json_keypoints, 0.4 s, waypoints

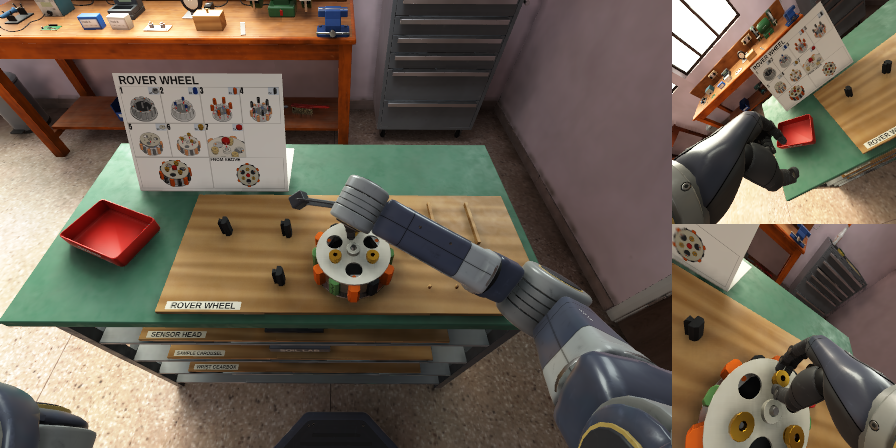R 518 -35 95, -1 0 -100, 99 -16 -1, 18, tips 16 29 124, 24 62 125, 6 63 124, -10 40 64, -21 39 58. L 357 500 303, 0 0 -100, -100 0 0, 25, tips 15 -19 125, 15 -75 126, 6 -44 75, -10 -40 66, -21 -39 59. Base. Head 0 52. Camera 108 2 638, 61 0 -79, 0 -100 0
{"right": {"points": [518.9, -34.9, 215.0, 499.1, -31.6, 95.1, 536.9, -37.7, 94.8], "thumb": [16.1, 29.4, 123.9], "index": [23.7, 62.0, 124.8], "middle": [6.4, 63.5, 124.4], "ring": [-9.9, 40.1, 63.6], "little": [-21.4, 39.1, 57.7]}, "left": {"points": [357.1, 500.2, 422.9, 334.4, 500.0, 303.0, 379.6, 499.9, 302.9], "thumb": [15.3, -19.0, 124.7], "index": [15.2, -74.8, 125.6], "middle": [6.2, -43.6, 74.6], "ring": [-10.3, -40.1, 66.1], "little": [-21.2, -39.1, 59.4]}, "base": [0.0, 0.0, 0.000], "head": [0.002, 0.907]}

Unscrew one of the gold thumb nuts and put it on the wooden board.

{"right": {"points": [517.8, -35.4, 215.4, 508.7, -42.5, 95.5, 525.9, -27.7, 95.4], "thumb": [16.1, 51.4, 116.9], "index": [21.7, 51.0, 121.8], "middle": [5.7, 54.8, 120.7], "ring": [-9.9, 40.2, 60.6], "little": [-20.4, 40.1, 54.7]}, "left": {"points": [357.5, 500.4, 422.6, 334.6, 500.0, 302.6, 379.9, 500.0, 302.5], "thumb": [15.2, -19.1, 124.7], "index": [15.1, -75.0, 125.7], "middle": [6.3, -43.7, 74.9], "ring": [-10.4, -40.2, 66.4], "little": [-20.9, -39.1, 59.2]}, "base": [-0.2, -0.2, 0.000], "head": [0.003, 0.907]}
